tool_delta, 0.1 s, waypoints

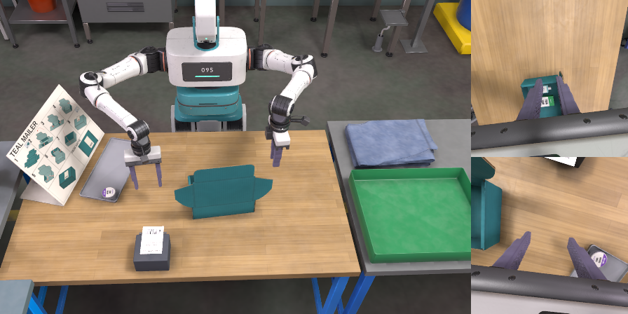R -305 1369 1100, 3 99 -12, -99 1 -16, 78. L 170 1218 1101, 0 100 0, 16 0 -99, 29. Base. Camera 1491, 2 74 67, 100 -2 0

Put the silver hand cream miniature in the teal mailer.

R473580512499493501500 L500500500499501500500 B500500500
